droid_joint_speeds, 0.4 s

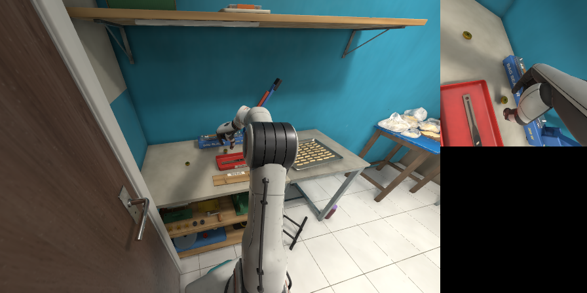R joints 26 23 88 24 47 -94, 714 -227 873, 13 -21 -97, 88 47 1, 30, tips 21 30 177, 22 102 178, 8 61 105, -14 57 94, -31 55 84. Torso joints 341. Camera 22 120 1423, 74 -32 -59, -40 -92 0

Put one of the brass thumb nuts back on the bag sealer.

[-0.03, 0.18, -0.21, 0.00, 0.11, -0.22, 0.83, 0.000, 0.000, 0.000, 0.001, -0.004, 0.000, 0.000, 0.002, 0.002, 0.000, 0.003, 0.000, 0.000, 0.000, 0.000, 0.000]
